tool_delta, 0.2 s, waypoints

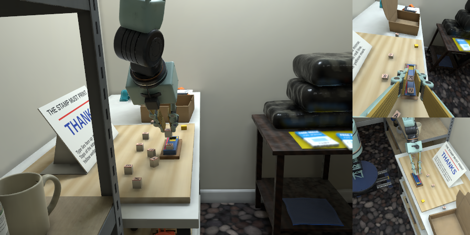R -42 286 912, 12 76 64, 99 -3 -15, 21. Base. Camera 400, -1 28 96, 100 5 0

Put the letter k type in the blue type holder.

R486508505507492496479 B500500500
